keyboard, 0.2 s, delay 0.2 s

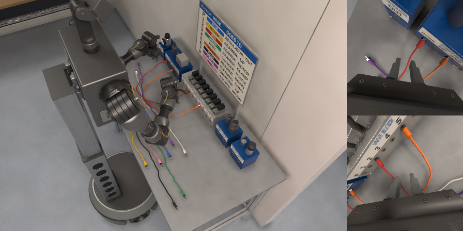R 25 1344 1067, 26 94 21, 0 22 -98, 25. L -125 1342 1418, 11 98 18, 76 3 -65, 26. Base. Camera 1437, 0 82 58, 100 0 0

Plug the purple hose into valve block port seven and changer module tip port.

R> a5 f3 s30 e8 j1 L> a18 f4 w7 k1 q8
